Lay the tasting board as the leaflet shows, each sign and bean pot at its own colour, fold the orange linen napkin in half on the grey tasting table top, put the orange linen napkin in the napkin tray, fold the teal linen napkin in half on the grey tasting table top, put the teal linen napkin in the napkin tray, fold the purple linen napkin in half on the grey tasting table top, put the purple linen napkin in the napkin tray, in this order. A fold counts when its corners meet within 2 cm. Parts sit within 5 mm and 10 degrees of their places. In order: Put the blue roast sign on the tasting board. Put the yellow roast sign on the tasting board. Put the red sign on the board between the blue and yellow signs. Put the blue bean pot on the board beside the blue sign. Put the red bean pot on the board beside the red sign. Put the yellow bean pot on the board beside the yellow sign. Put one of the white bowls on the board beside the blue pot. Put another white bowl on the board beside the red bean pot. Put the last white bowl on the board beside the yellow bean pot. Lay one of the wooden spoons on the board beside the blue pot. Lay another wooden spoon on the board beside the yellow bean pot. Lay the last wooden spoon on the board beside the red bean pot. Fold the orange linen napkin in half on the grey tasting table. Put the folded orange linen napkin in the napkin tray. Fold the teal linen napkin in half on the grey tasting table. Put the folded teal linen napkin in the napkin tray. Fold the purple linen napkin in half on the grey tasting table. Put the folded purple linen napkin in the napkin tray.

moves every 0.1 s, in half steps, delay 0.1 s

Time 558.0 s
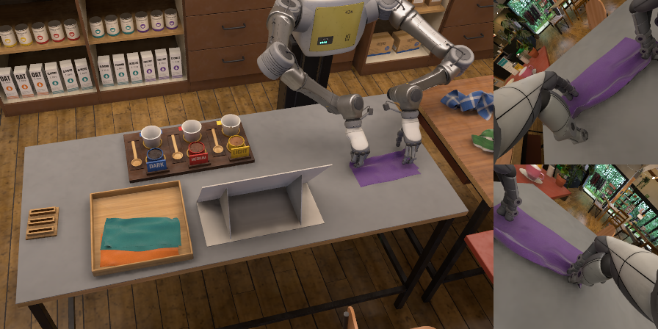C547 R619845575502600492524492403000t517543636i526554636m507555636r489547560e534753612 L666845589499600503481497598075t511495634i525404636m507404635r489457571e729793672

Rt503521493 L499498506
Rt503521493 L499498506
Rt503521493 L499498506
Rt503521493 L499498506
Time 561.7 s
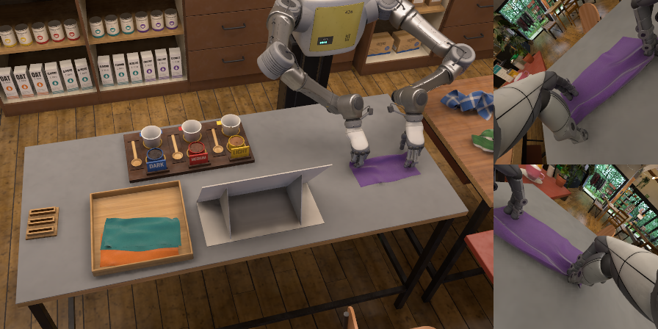C547 R619845575502600492524492403000t517543636i526554636m507555636r489547560e534753612 L668845585500600504490497599075t511495634i526403635m507403635r489457571e729791672

Rt503521492
Rt502520493 L502500499
Rt503521493 L502500496
Rt503521493 L502498493501502502500
Rt503521493 L502498493m500498501
Rt503521493 L502500493
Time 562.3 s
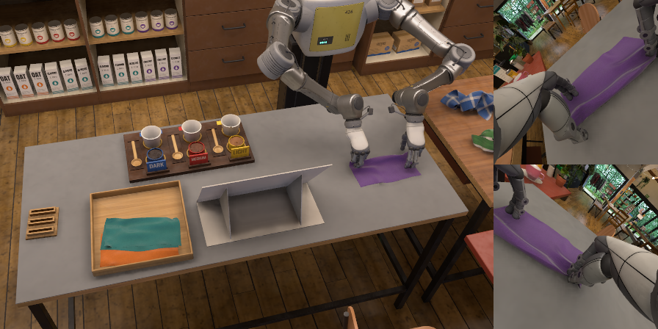C547 R619845575502600492524492403000t517543636i526554636m507555636r489547560e534753612 L668845584500600504490496599075t511495634i526403635m507403635r489457571e729791672

Rt503521493 L501500494
Rt503521493 L501500494500502500500
Rt503521493 L502500493
Rt503521493 L501500494
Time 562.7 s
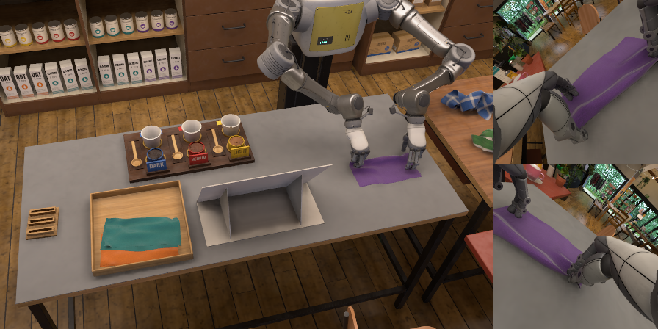C547 R619845575502600492524492403000t517543636i526554636m507555636r489547560e534753612 L669845582500600504492496600075t511495634i526403635m507404636r489457571e729791672

Rt503521493
Rt503521493 Lm500497500
Rt503521493
Rt503521493
Rt503521492
Rt503521492 L500498503
Rt502520493 L500494503
Rt503521493 L498490501
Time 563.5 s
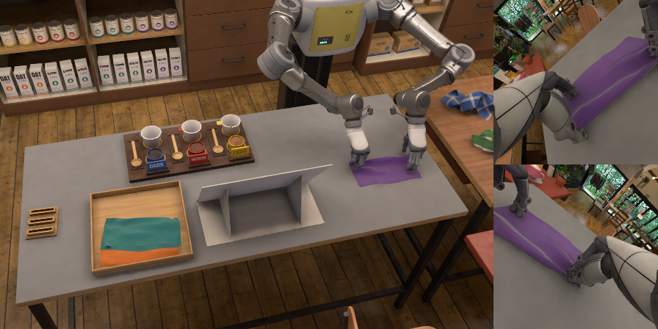C547 R619845575502600492524492403000t517543636i526554636m507555636r489547560e534753612 L669845582500600504492496600075t511495634i526403635m507403635r489457571e728791671

Rt503521493 L498486501m499500500
Rt503521493 L498488501m500502500
Rt503521493 L501492502
Rt503521493
